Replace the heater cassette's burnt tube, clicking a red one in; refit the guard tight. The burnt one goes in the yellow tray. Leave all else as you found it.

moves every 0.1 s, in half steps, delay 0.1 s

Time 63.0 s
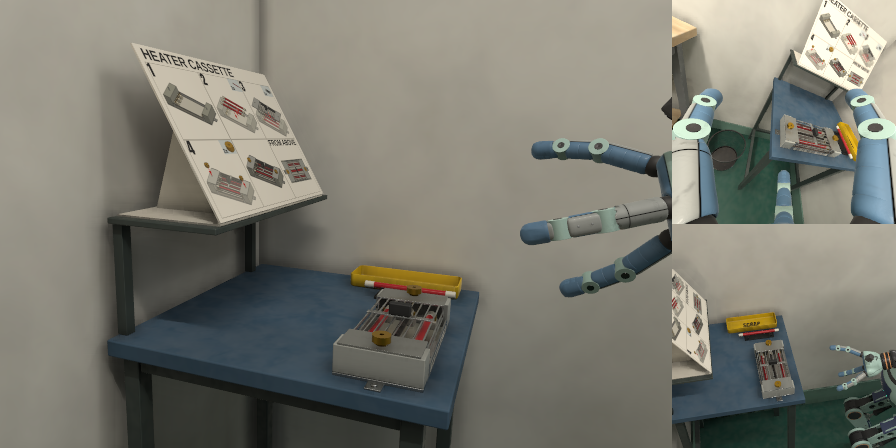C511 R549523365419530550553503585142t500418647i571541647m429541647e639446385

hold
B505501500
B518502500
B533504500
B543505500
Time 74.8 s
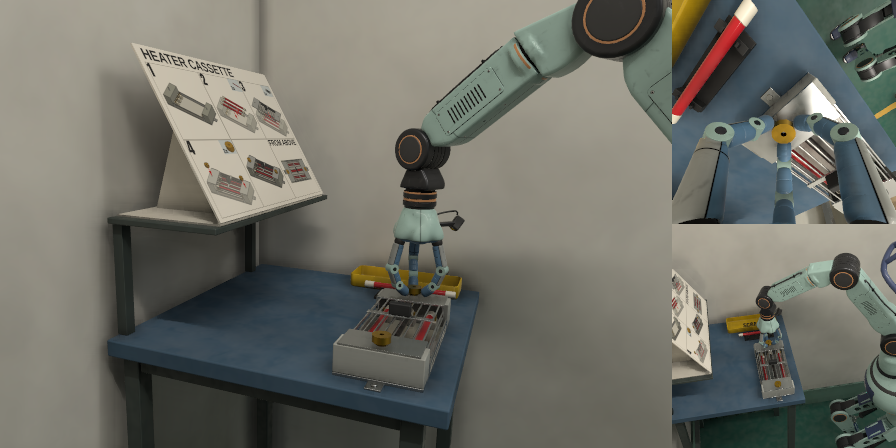C511 R537573471500600500481500402029t500477646i519511646m481511646e589465418

R500500500500618500500t500499500i502501500m498501500
R500500500500620500500t500499500i502501500
R500498500500618500500t500498501m498501501
R500500500498618499500
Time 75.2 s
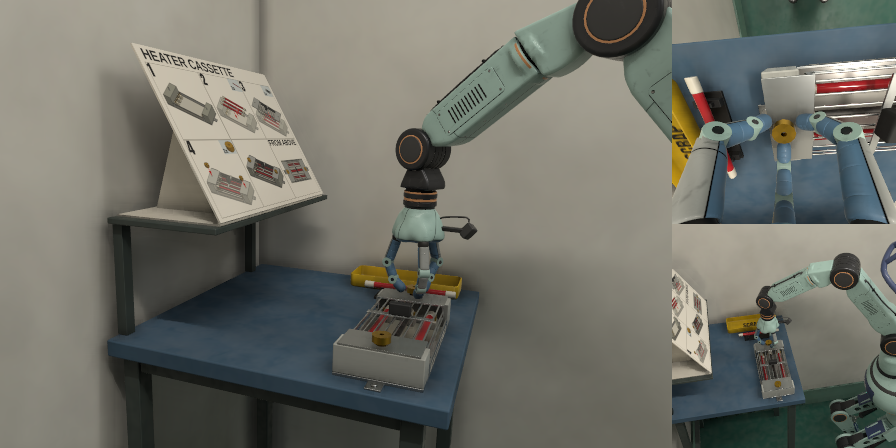C511 R537573471499600500412500452033t500475646i521512646m479512646e589464417

R500500500498620499500
R500500500500620500500i501501500
R500500500500616500500
R500500500500618500500
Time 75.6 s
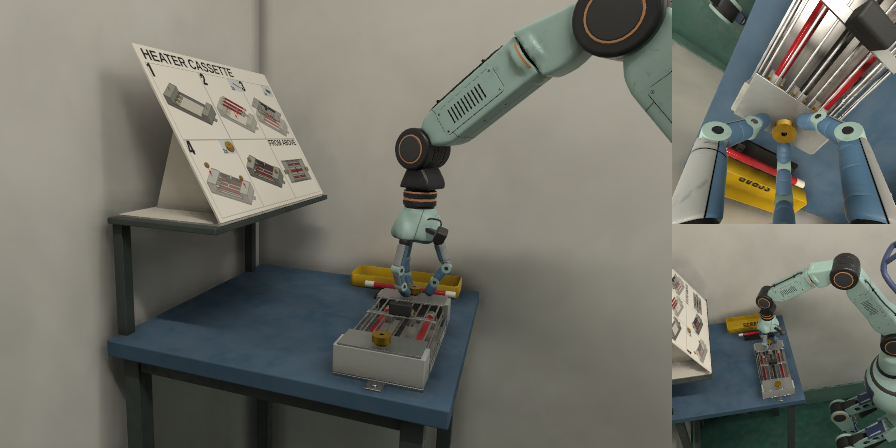C511 R537572471500600500408500538036t500474647i522513646m478513647e589464417

R500500500500618500500
R500500500500618500500
R500500500500616500500
R500500500500620500500
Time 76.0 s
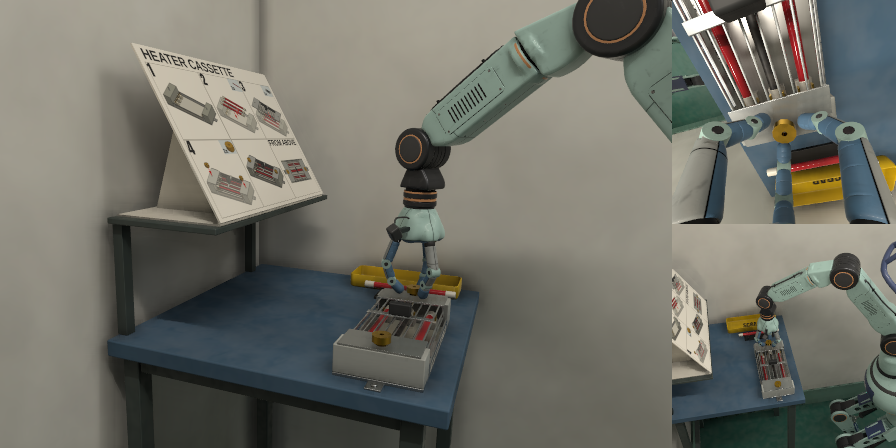C511 R537573471500600500471500596036t500474647i523513646m478513647e589464417

R500500500500618500500
R500500500500618500500
R500500500500616500500
R500500500500618500500
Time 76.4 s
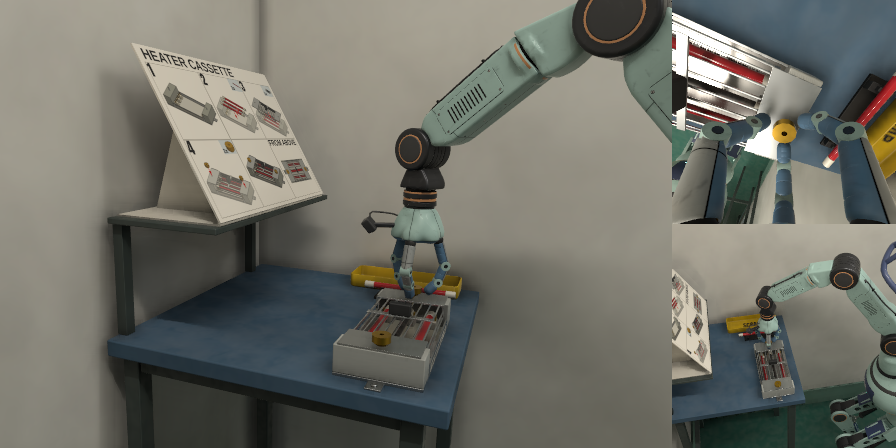C511 R537573471500600500556500583036t500474647i523513646m478513647e589464417

R500500500500620500500
R500500500500616500500
R500500500500620500500t500506500i497498501m504497500
R500500500500618500500
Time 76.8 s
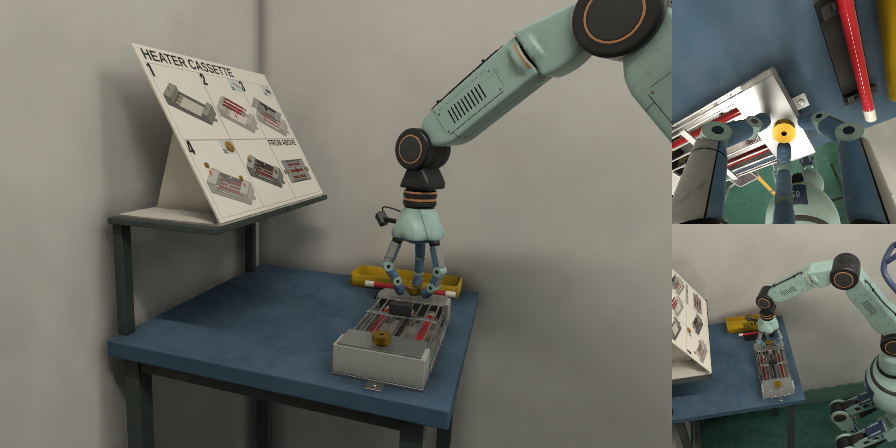C511 R537573471500600500600500510036t500474647i523513646m478513647e589464418

R500500500501612498500t500506500i496498500m505498500
R500500500501572498500t500501500m501500500
R500500500500522500500t500504498i495497498m504498498
R500500500500458500500t500507497i491495496m508495496
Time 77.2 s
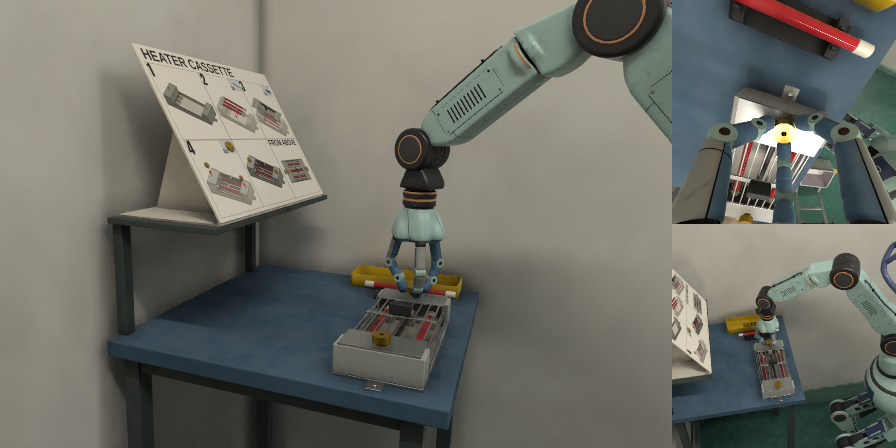C511 R537573471500600500585500447027t500479647i519511647m482511647e589465417

R500500500500408500500t500511495i487493494m513493494
R500500500500384500500t500509496i491494495m511495495
R501498498500380500500t500510495i490494494m512494494
R501498498500378500500i491494495
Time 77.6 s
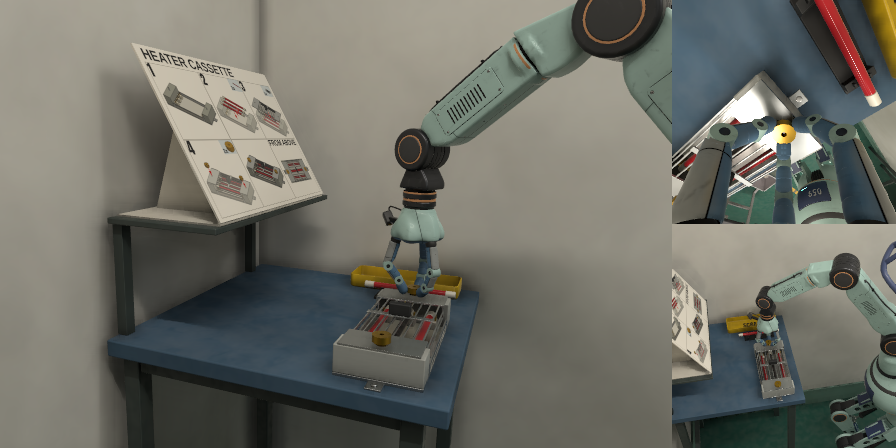C511 R537573471500600500599500511022t500481646i516510645m483509646e589465418

R501498498500380500500i490494495
R501498498498382499500t500509496
R500498500498380499500
R500498500499380502500
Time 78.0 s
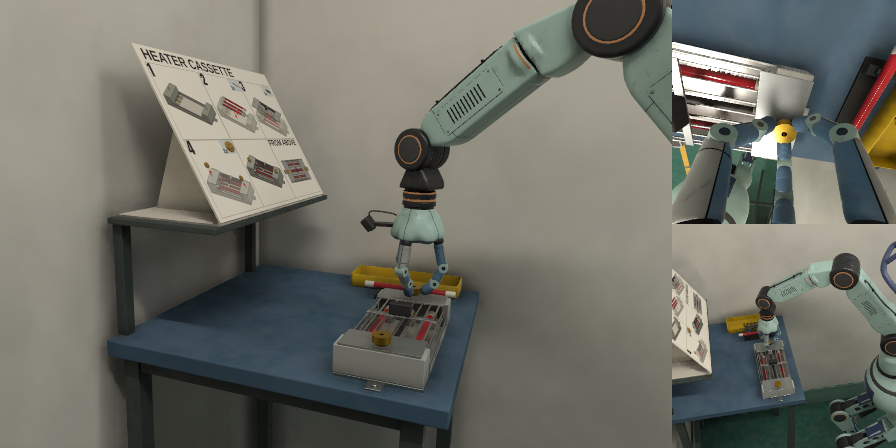C511 R536573471500600500553500585022t500481646i517510645m484510645e589465417

R500498500499380502500
R500500500500380500500
R500500500500380500500
R500498500500380500500
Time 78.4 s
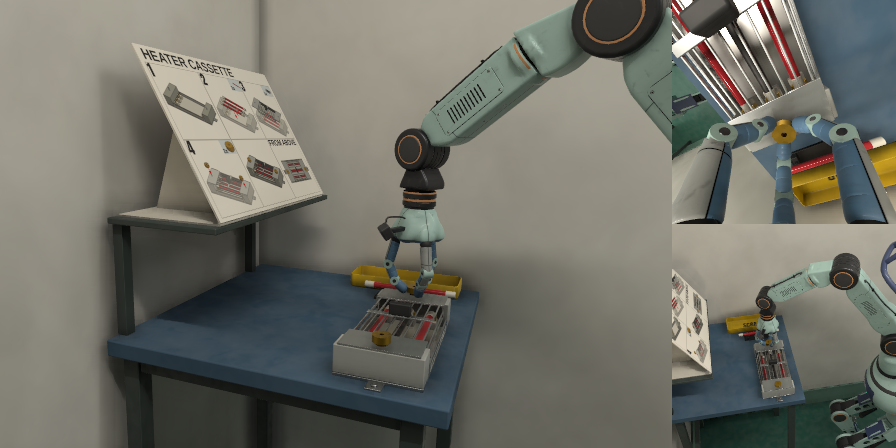C511 R536573471500600500467500595022t500481646i517510645m484509645e589465418

R500498500500380500500
R500500500500380500500
R500500500500380500500
R500500500500380500500
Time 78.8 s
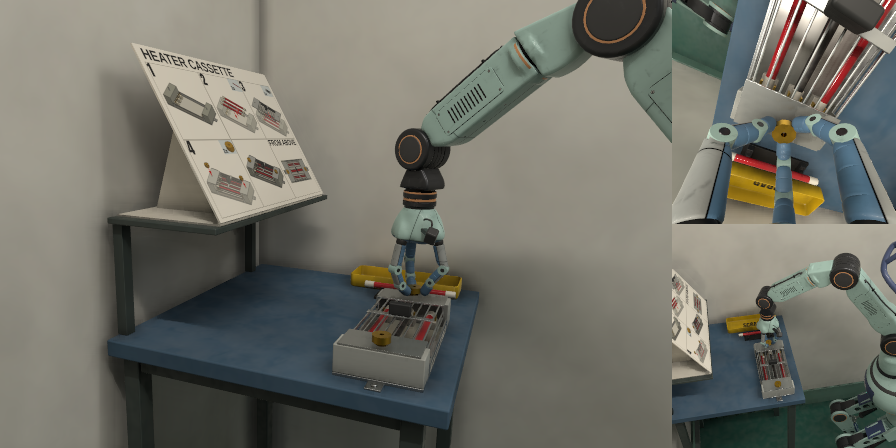C511 R537573471500600500406500533022t500481646i516510645m484509645e589464417

R500500500500380500500
R500500500500380500500
R500500500500380500500
R500500500500380500500
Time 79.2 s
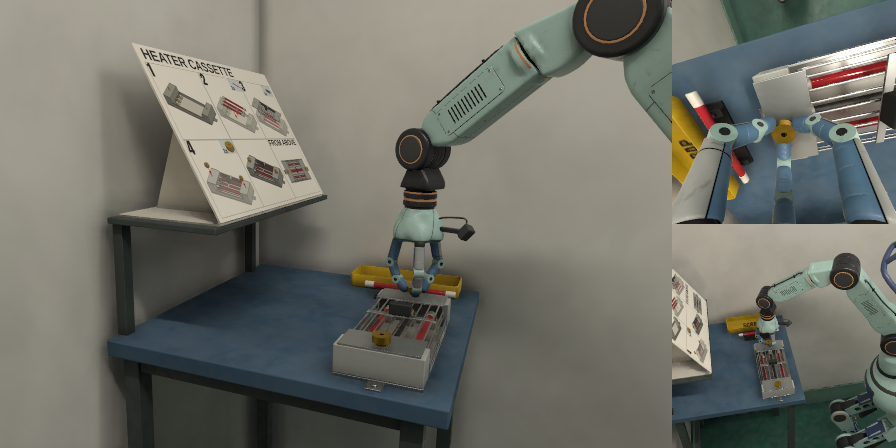C511 R537573471500600500415500447022t500481646i516510645m484509645e589464417

R500500500500378500500
R500500500500378500500
R500500500500380500500
R500500500500382500500
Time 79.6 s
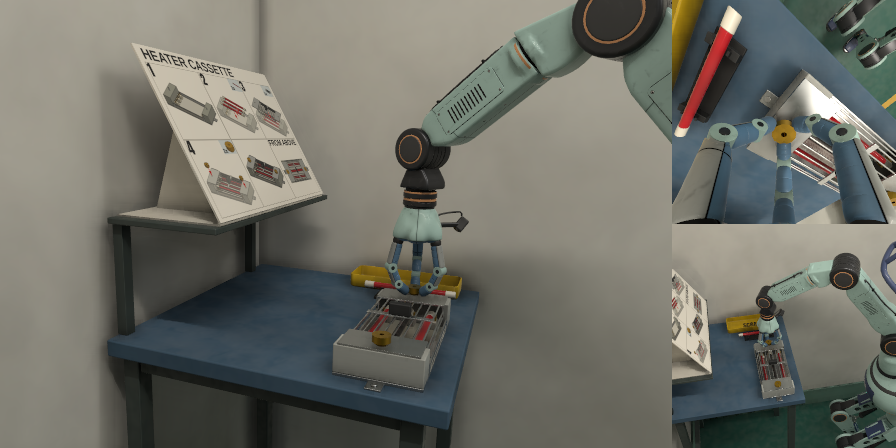C511 R537573471500600500489500401022t500481646i516510645m484509645e589465418

R500500500500390500500
R501500498500430500500
R501500498500474500500
hold
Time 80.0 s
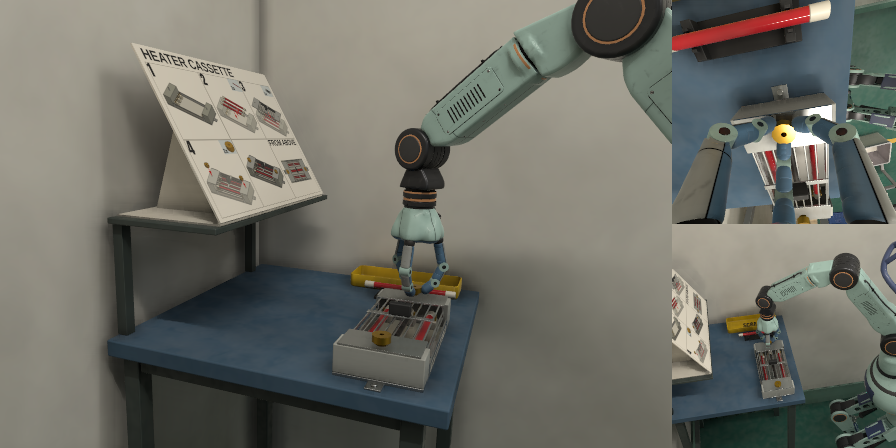C511 R537573471500600500551500414022t500481646i516509645m484509645e589465418

hold
R500500500500504500500t500507497i493496497m508495496
R500500500500514500500t500502499i497499499m503498499
R500500500500554500500t500499500i501501500m499500500
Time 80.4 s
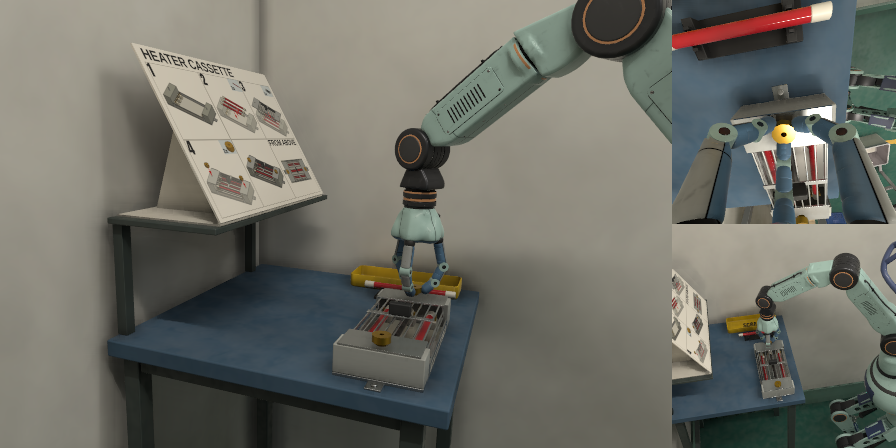C511 R537573471500600500549500413022t500481646i517509645m484509646e589465418

R500500500500596500500t500497500i503502500m497501500
R500500500500614500500t500496500i503502500m496502500
R500500500501620498500
R500500500501618498500
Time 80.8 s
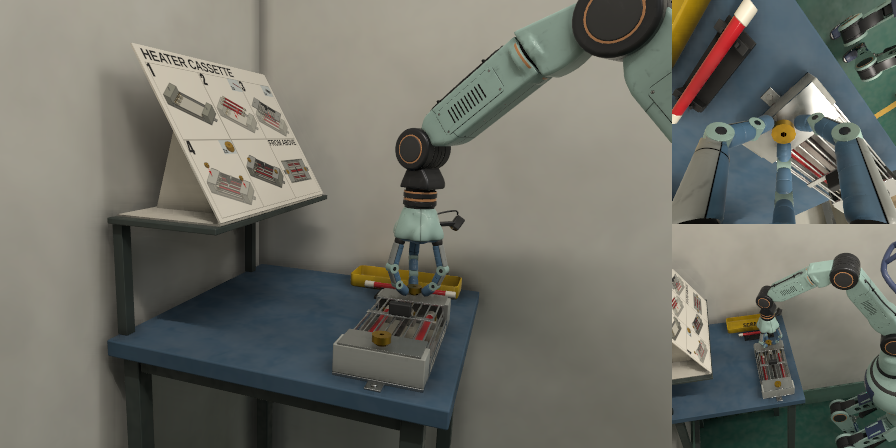C511 R537572471500600500482500402029t500477646i520511646m480511646e589465418

R498500499500620500500t500498500i501501500m498501500
R498500499500616500500t500498500i502501500
R500500500500618500500i502502501m498501501
R500500500500618500500
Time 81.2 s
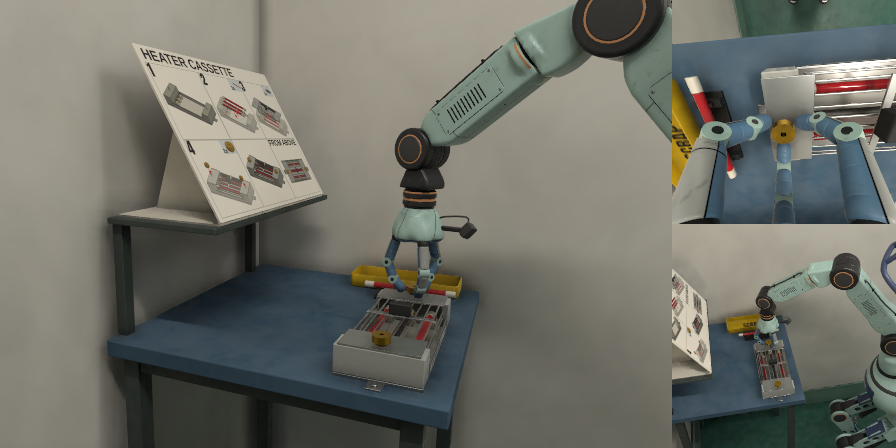C511 R537572471500600500412500452033t500475646i521512646m478512646e589465417

R500498500500618500500t500499501
R500500500500618500500
R500500500500618500500
R500500500500620500500
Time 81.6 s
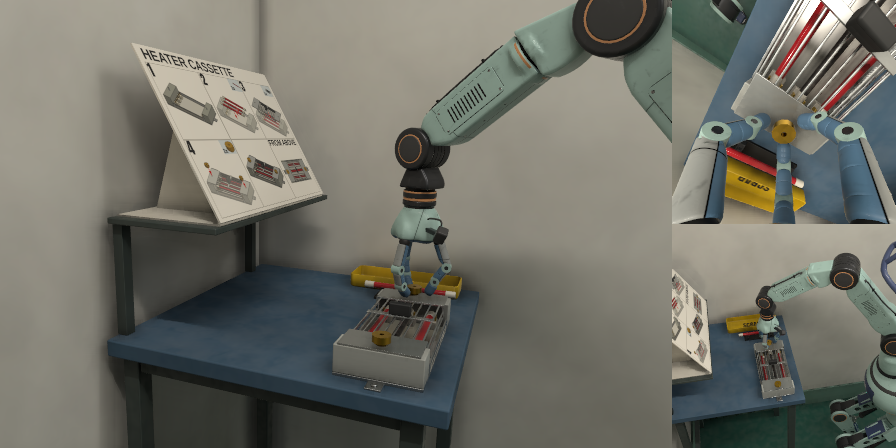C511 R537572471500600500407500538036t500474647i522513647m477513647e589464417

R500500500500618500500
R500500500500620500500
R500500500500618500500
R500500500500618500500
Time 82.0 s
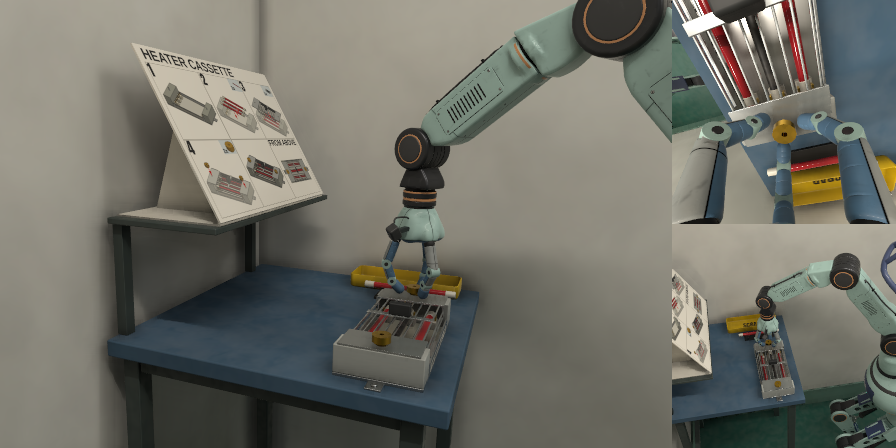C511 R537572471500600500471500596036t500474647i522513647m477513647e589465417

R500500500500618500500
R500500500500620500500
R500500500500618500500
R502500501500618500500
